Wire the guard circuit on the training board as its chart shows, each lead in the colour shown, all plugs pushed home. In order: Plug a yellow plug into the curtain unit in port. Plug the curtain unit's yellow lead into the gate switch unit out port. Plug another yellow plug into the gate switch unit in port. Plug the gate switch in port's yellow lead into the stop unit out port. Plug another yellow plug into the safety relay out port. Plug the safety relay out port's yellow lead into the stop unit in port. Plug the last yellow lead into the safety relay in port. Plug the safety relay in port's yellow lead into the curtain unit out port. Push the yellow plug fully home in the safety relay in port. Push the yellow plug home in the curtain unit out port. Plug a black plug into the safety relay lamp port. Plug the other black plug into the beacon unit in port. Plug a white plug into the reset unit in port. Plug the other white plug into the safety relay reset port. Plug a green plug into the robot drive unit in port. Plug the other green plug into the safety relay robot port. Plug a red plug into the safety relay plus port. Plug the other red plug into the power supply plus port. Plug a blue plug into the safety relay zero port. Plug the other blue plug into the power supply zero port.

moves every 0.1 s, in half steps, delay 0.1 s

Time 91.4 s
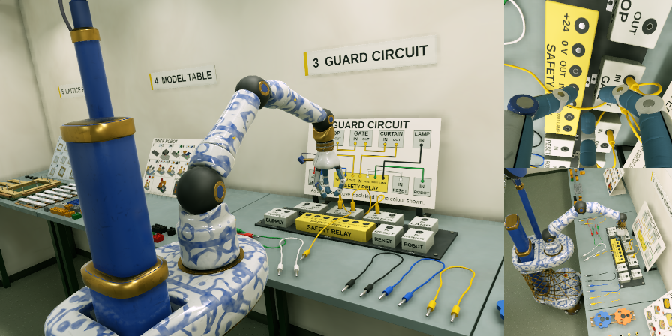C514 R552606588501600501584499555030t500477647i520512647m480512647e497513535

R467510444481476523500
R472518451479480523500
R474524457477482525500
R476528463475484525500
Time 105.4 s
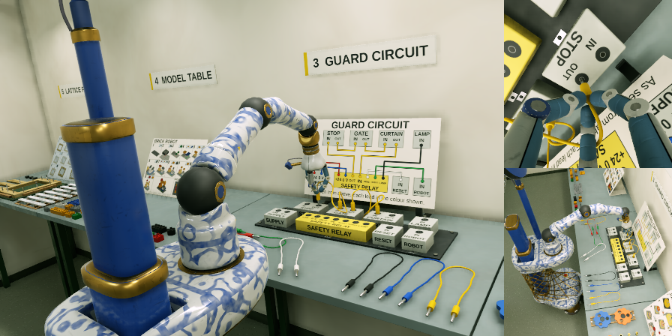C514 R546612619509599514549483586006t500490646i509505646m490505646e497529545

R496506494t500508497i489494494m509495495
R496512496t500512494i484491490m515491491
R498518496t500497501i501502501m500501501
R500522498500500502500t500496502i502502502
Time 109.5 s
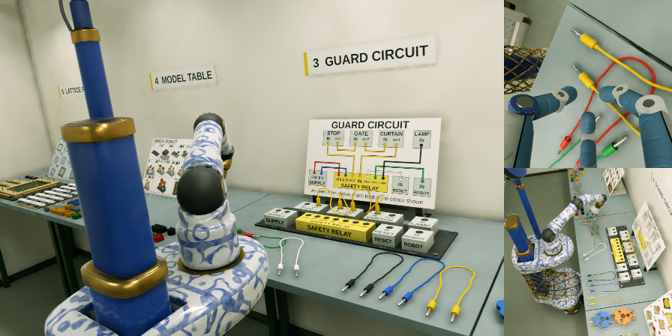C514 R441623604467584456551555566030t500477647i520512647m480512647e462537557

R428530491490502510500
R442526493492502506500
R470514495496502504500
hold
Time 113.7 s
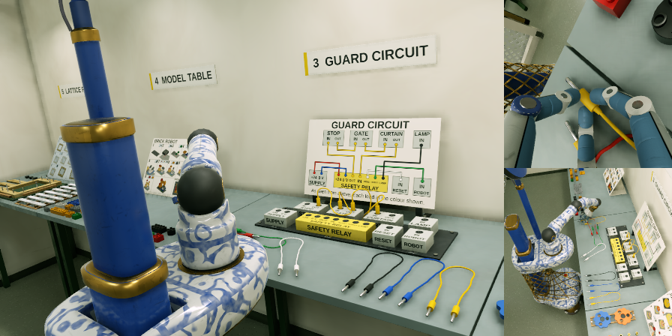C514 R423636599462578450547563562014t500481646i513504646m488504646e455549559

R508468490502496498500
R511452481508490496500
R517440473510484494500
R522428463514480491500
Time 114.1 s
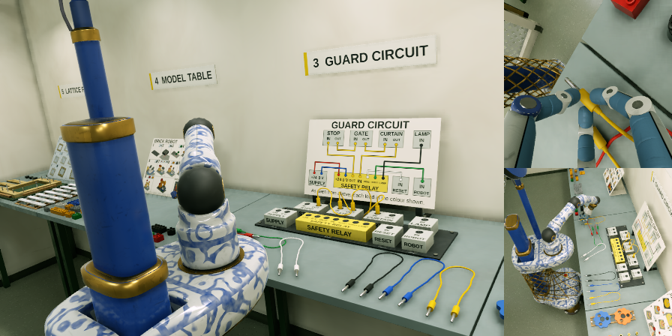C514 R425629596466580451545559567014t500481646i513504646m488504646e454540557

R528418457515478489500
R530410455515474489500
R530406455517474489500
R530404455518474491500
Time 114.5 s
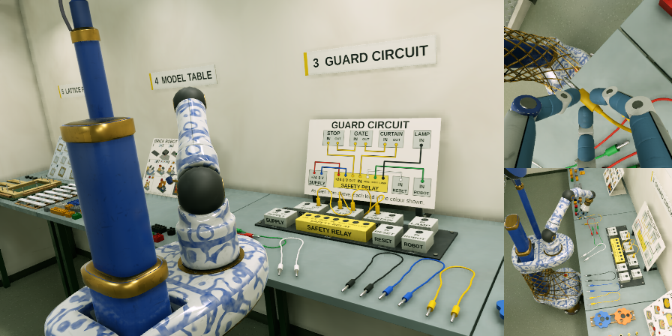C514 R431611587480588458537547580014t500481646i513504646m488504646e452517547

R530400453518472491500
R528400455518472493500
R528400455520474493500
R528400455520474495500
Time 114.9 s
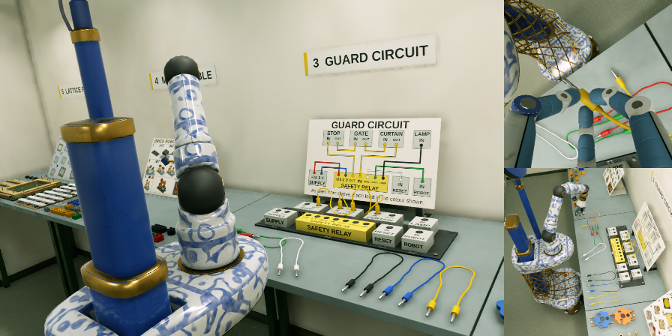C514 R439588576493595471520530593013t500481646i512504646m488504646e454492522

R528398457518474495500
R524398465516478495500
R519400471514480497500
R515400477512482499500
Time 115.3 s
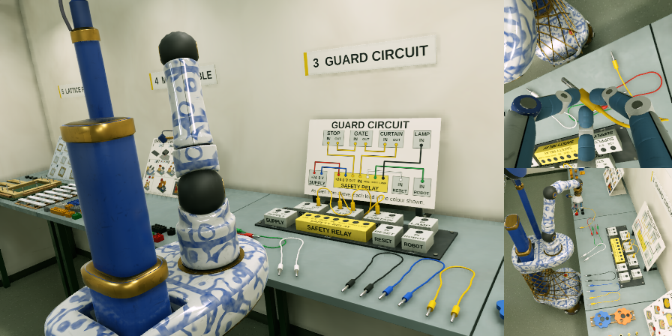C514 R444569569499598483506517598013t500481646i512504646m488504646e457483506

R511400483510484500500
R509400488508488500500
R508400490508488500500
R508400490508488500500
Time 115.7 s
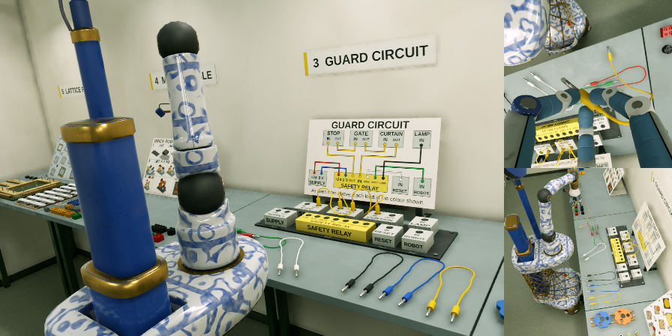C514 R447544565500600492494508599013t500481646i512504646m488504646e460478490

R508402490508490500500
R509412488508494500500
R513422483506498500500
R517442477504508500500
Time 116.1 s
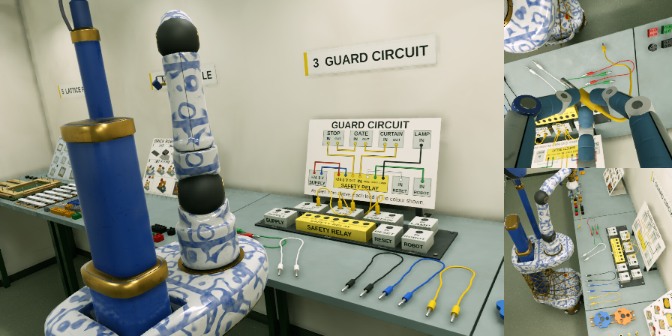C514 R449525561500600498489502599013t500481646i512504646m488504646e461478484

R523466471502518500500
R526486467498528500500
R528498463496534500500
R530504461498538500500
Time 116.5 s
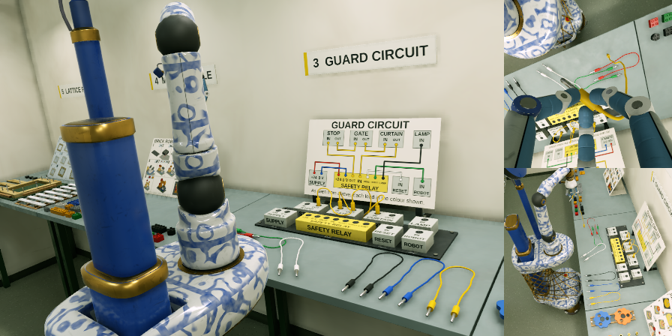C514 R453521555500600499505501600013t500481646i512504646m488504646e462477479

R530506459498538500500
R532508458496538500500
R532508460496538500500
R530508461498536500500e508504464
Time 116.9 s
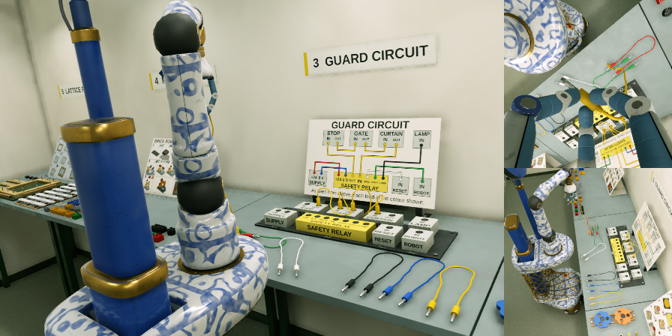C514 R461522545498600497537503593013t500481646i512504646m488504646e463477468

R530512462498534500500e508504464
R535524472498532498500
R539536484500526498500
R544552502504516496500
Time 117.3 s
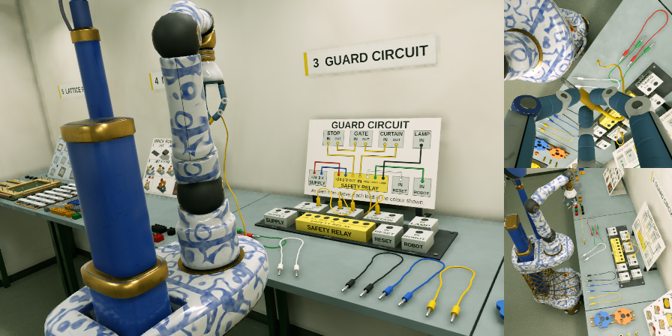C514 R467527539498600497556504583013t500481646i512504646m488504646e464478462

R551566516508508494500
R557572529510504494500
R564570537510500494500
R572564545510500492500
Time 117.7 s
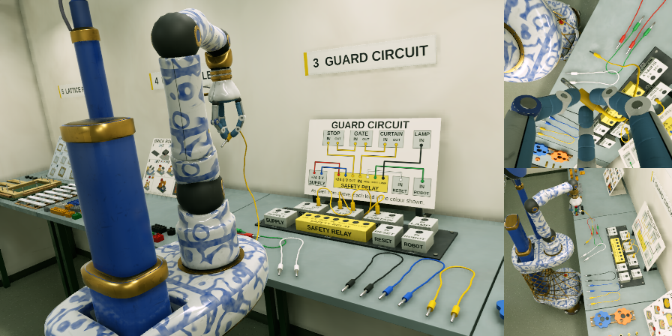C514 R481543545501600503561497579013t500481646i512504646m488504646e464478464

R576558548510500492500
R581554550512500491500
R583554552512498491500
R581556550512498491500
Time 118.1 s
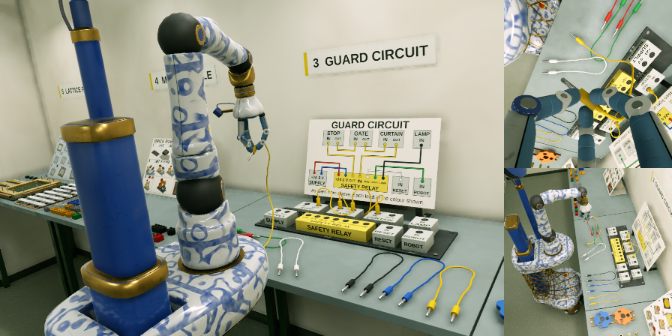C514 R496554555506599508561490579013t500481646i512504646m488504646e465477473

R579558550512500489500
R578560548512500489500
R576564548512500489500
R576566546514498489500
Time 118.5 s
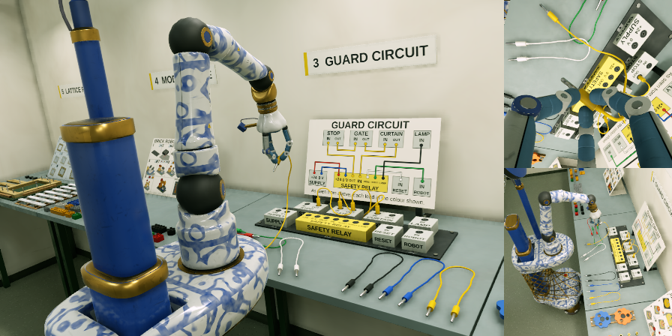C514 R516569567513598516560480577013t500481646i512504646m488504646e468479492

R574568546514498489500
R572570545514500491500
R572572545512500491500
R570574545514500489500e535536568
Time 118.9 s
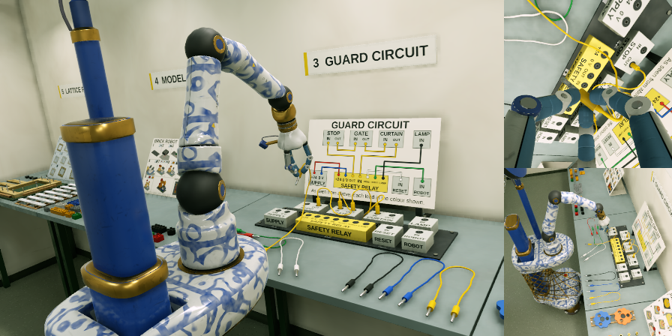C514 R530582576517596523559471576013t500481646i512504646m488504646e473483504

R564576543514500489500
R558578537514498489500
R554580531512498489500
R543578528510500492500
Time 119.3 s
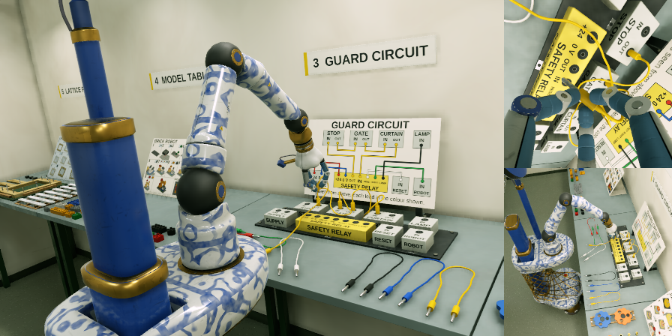C514 R544599585523592531556461573013t500481646i512504646m488504646e482491518

R531570523508500496500
R519540513
R506514504
R498500502502498498500
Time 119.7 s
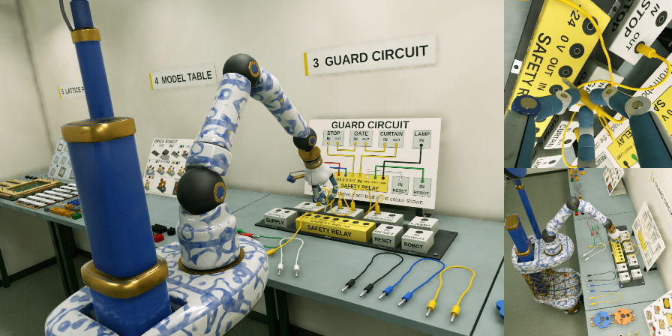C514 R550611589526590534555457571013t500481646i512504646m488504646e492499524

hold
R500500500
hold
R502504502
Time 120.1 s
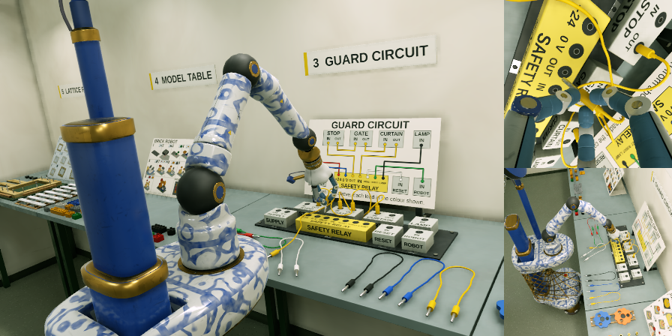C514 R550611589526590535555457572013t500481646i512504646m488504646e492499524

R504510506
R506516510
R506518510
R504514506
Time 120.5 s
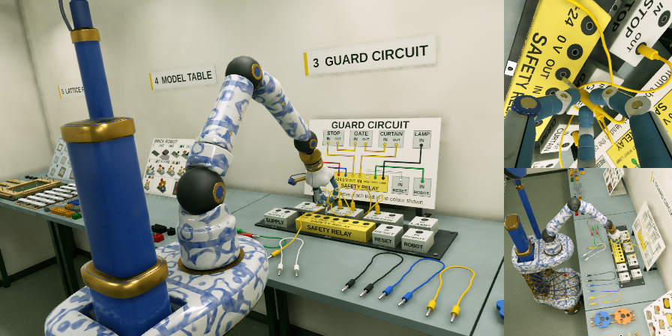C514 R551613590526590535555457572013t500481646i512504646m488504646e493501526

R502512502
R500510500
R500510500
R498504498
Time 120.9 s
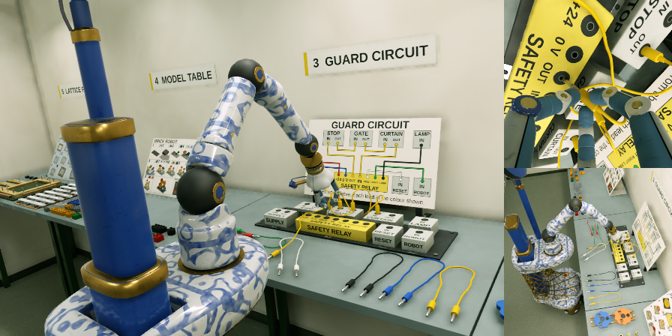C514 R551616591526590535555457572013t500481646i512504646m488504646e495503527

R496498494
R496496492
R496496492
R496498494
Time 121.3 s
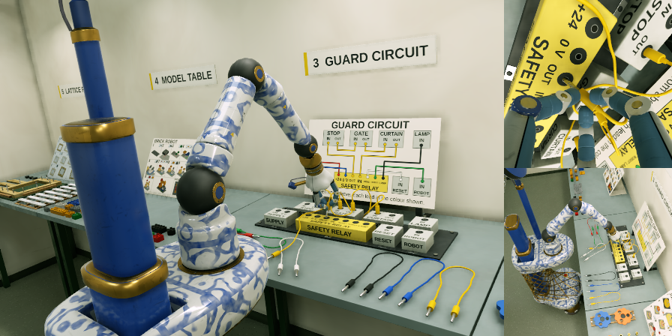C514 R550616589526590535555456572013t500481646i512504646m488504646e495502526

R494498492
R494500490
R494500490
R494500492
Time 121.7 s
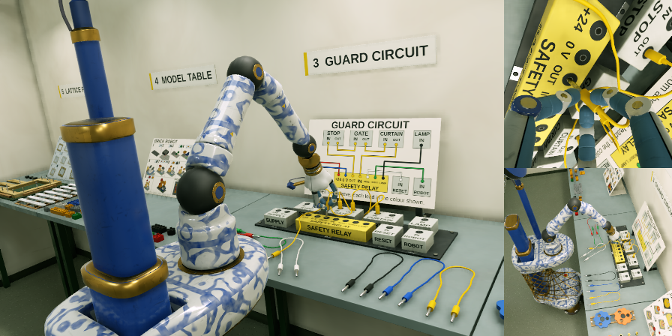C514 R549616588526590535555456571014t500481646i512505646m489505646e494501525

R494502492
R494504490
R494504490
R496502494t500502500
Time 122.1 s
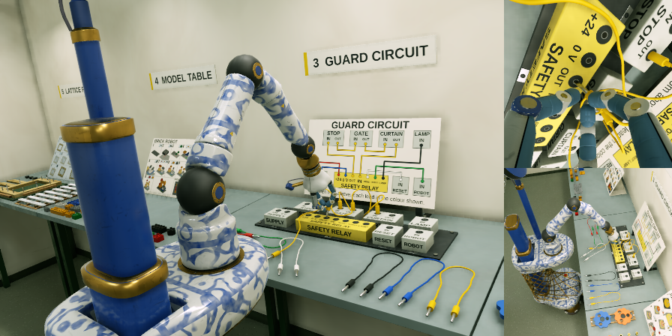C514 R548616586526590535555456572007t500481646i507504644m493504644e494500524

Rt500501501
Rt500500501
Rt500499500
Rt500499500
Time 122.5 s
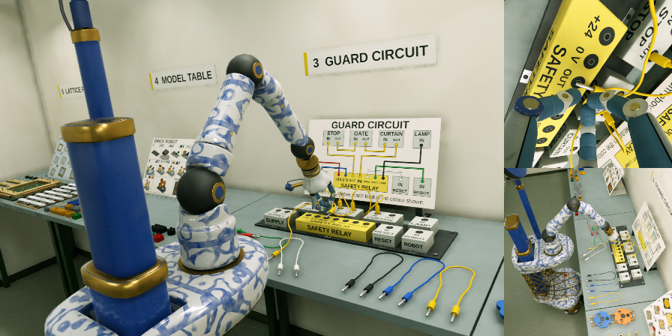C514 R547616585526590535555456572006t500482647i507503644m494504644e494500524

hold
hold
hold
hold
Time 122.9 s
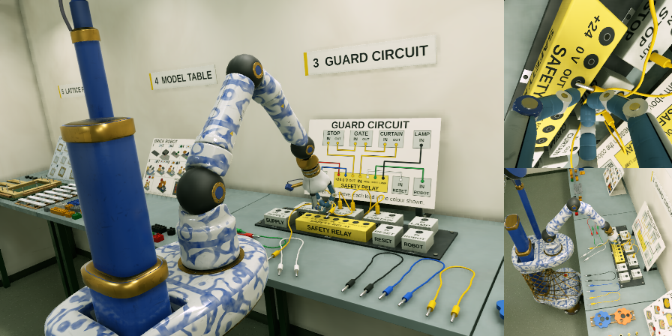C514 R547616585526590535555456572007t500481647i507503644m494504644e494500524

hold
hold
hold
hold
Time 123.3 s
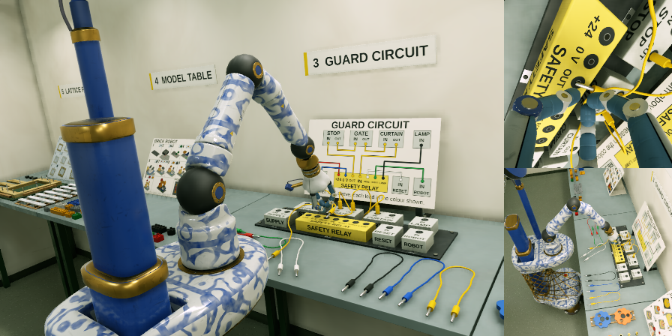C514 R547616585526590535555456572007t500481647i507503644m494504644e494500524

hold
hold
hold
R500500500498502500500t500502500i501502501m498501501
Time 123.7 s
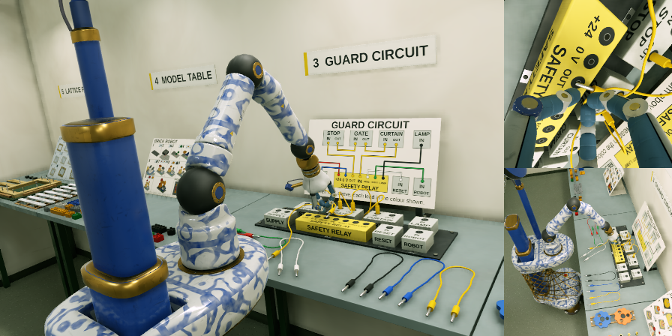C514 R547616585526590535555456572007t500481647i507503644m494504644e494500524

R504498508492512506500t500497500i512508503m487507503
R509494516487522513500t500495500i513508503m486508503
R513492521483528515500
R513492519483528515500t500497500
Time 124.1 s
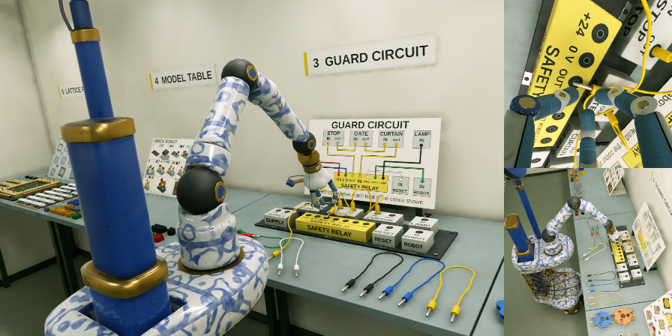C514 R549615588523595523567468566028t500478647i518511647m481510647e488504532

R513494519485528517500i502501500
R513494519485528519500
R513494519485526519500
R513494519487526519500
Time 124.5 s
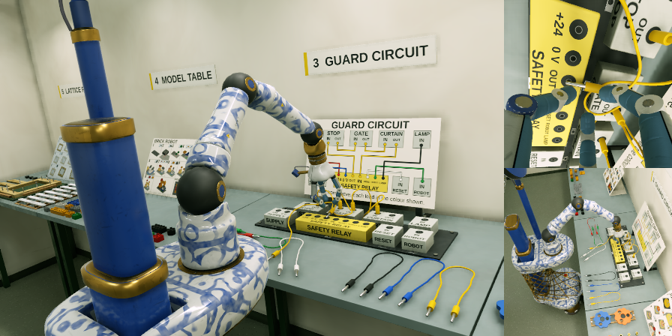C514 R551614591514599510582483555031t500476647i520511647m479512647e489511538

R513496519489528521500
R511496517491526518500
R506498510495516512500
hold
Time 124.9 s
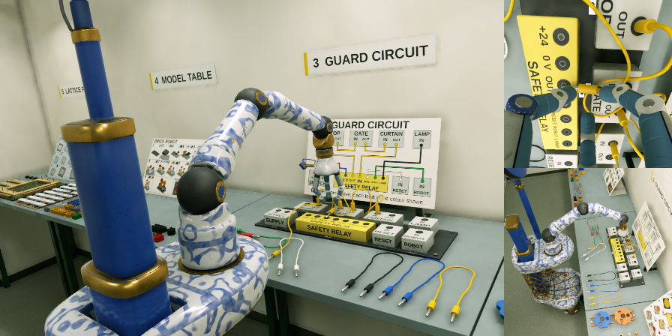C514 R553613595501600500592499539031t500476647i520512647m479512647e495522543

hold
hold
R500518500
R498538498502498500500
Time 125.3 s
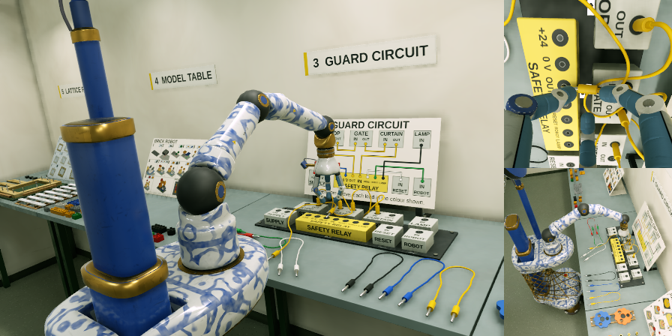C514 R553615595500600500592500538031t500476647i520512647m479512647e497525543

R498540498
R498530500
R500524500
R500522500
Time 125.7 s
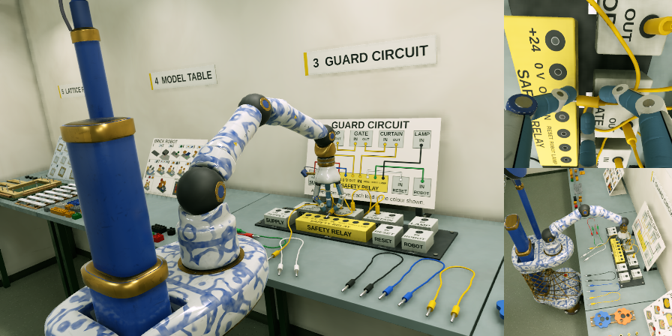C514 R552622595500600500592500539031t500476647i520512647m479512647e497527544

R500514498
hold
hold
hold
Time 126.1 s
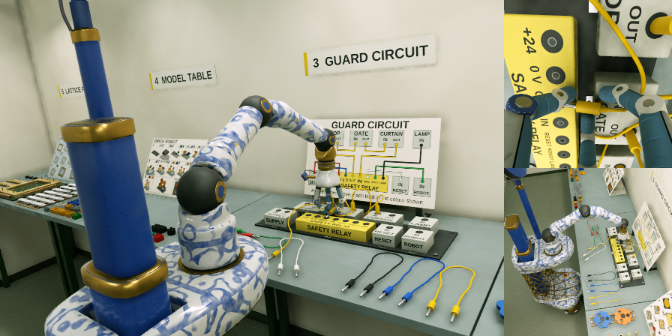C514 R553624595500600501592500539031t500476647i520512647m479512647e498528545

R500502500
R500504500
R500504500
R500502500
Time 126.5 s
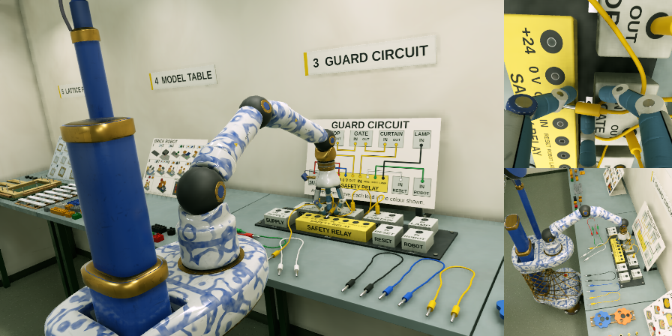C514 R553624595500600501592500539031t500476647i520511647m479512647e498528545

hold
Ri501501500
Rt500503500i498499500m503499500
R500502500t500505500i496498500m505498500
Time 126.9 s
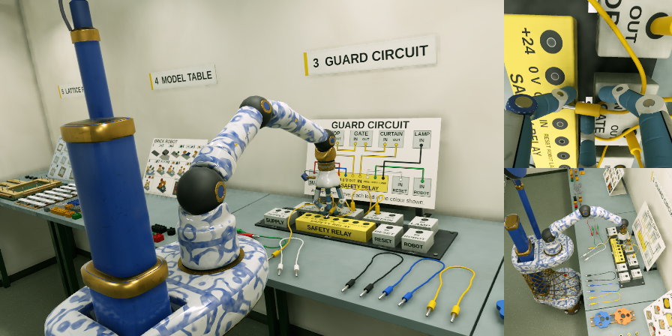C514 R553625595500600501592500539031t500477647i520511646m480511647e498528545

R500504500t500505500m505497500
Rt500505500i496498500m505497500
Rt500505500i496498500m506497499
Rt500505500i496498500m506497499
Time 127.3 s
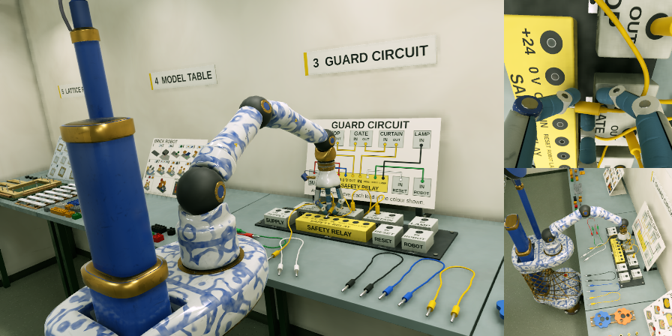C514 R552624595500600501592500539021t500482647i516509647m484509647e498528545

Rt500500499i496497500m501499499
Rt500504499i496498499m505497498
Rt500507497i492496496m510494495
R500504498t500511496i489494494m514492493
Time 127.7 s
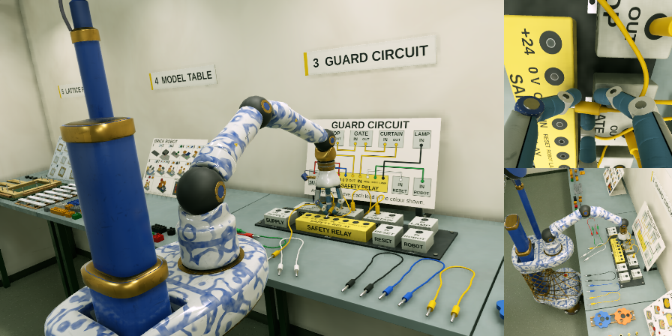C514 R552625595500600501592500539016t500484647i514507646m485509647e498528545

hold
hold
hold
Rm513491493
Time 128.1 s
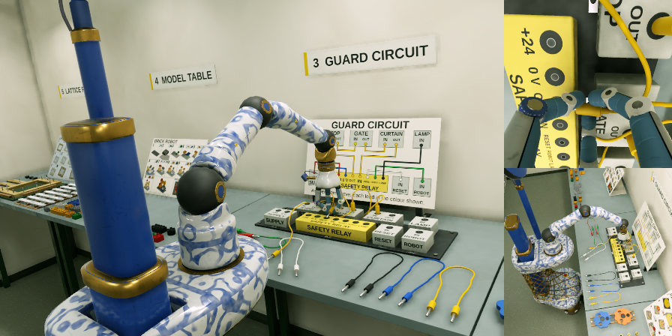C514 R552625595500600500592500539011t500487646i511503644m486509647e498529545

hold
hold
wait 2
R498484494
R495468484
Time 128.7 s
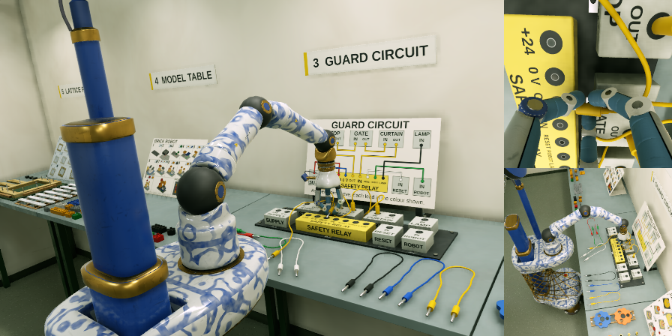C514 R552625595500600500592500539011t500487646i511503644m486509647e498529545

R490460468e479456487
R486460455500498500500
R479466441500496500500
R474474425498494500500
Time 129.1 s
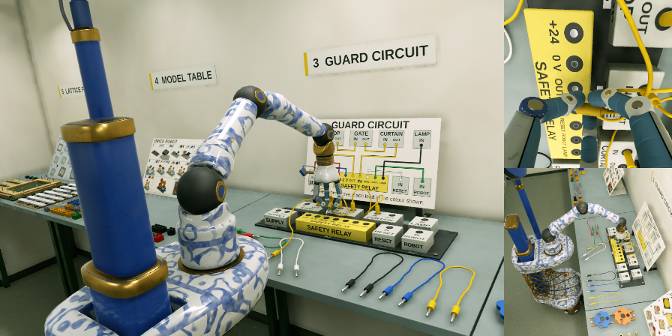C514 R550617588500600501592499540011t500487646i510503644m487510647e494519542

R472486415498492500500
R470496411498490502500
R470506409498490502500
R470514409498492500500
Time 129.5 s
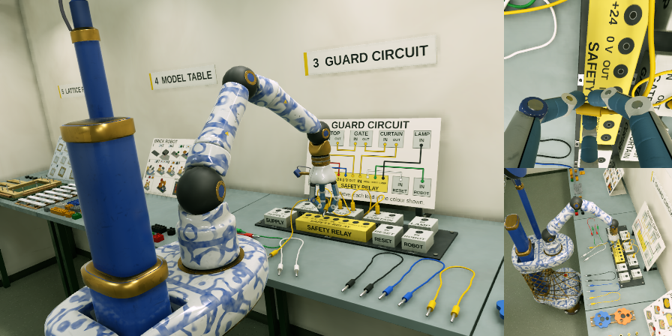C514 R544614568500600501589499546011t500487646i510502644m487510647e489503530

R470522411498492500500
R470530413498492502500
R470538415498492502500
R472540417498494500500
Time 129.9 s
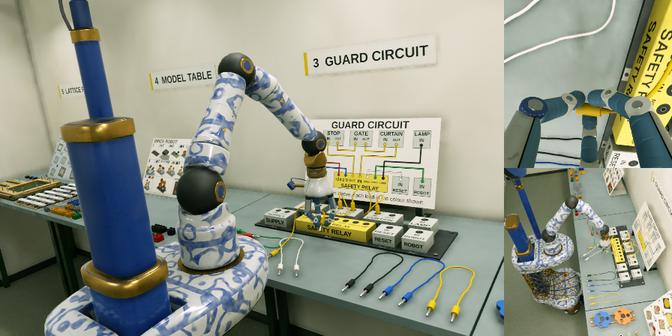C514 R537620549500600501586499551011t500488646i511502644m487510647e490497523

R474540421498494500500
R476540425500494500500
R479540439500494500500
R484538455
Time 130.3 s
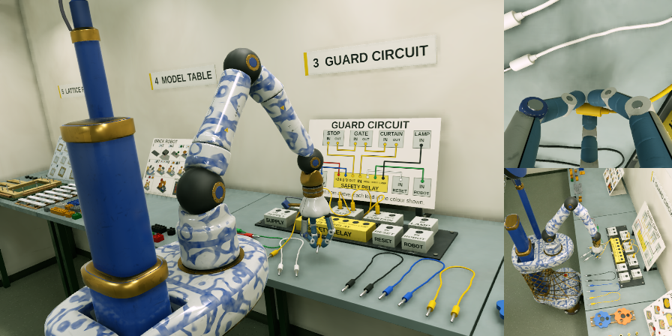C514 R532630532501600501584499555011t500488646i511502644m487510647e496496518

R491538472498498502500
R495534486
R498520496
hold
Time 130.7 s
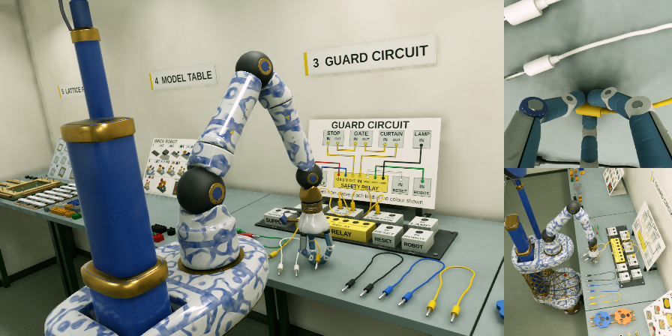C514 R530637527500600500583500556011t500488646i511502644m487510646e501499518

hold
Rt500504498i495500498m507494497
Rt500501500i499500500m501499500
Rt500499500i501500500m499500500
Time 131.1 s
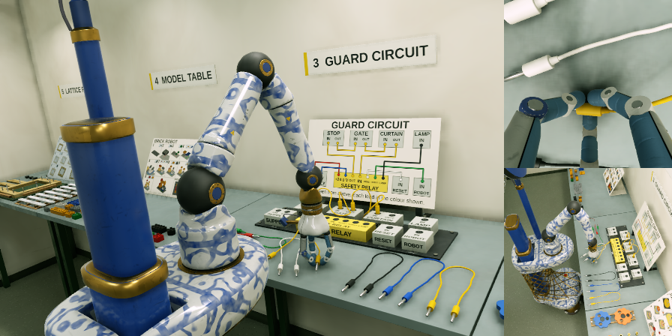C514 R530637527500600500583500556011t500487646i511502644m487510647e501499518

Rt500498500i501501500m499501500
R500504500t500498500i501502500m498501500
Rt500497500i502502500m497501501
Rt500491500i507507501m492503501
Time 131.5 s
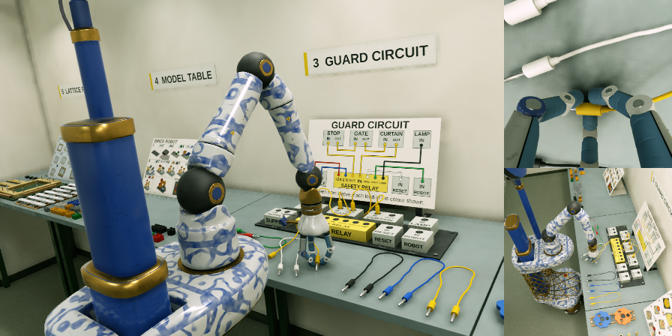C514 R530637527500600500583500556014t500485646i513502644m487511646e501500518

Rt500489501i509510502m490503501
Rt500489501m488503501
Rt500492501i503505501m490503501
Rt500494501i502503501m492502501
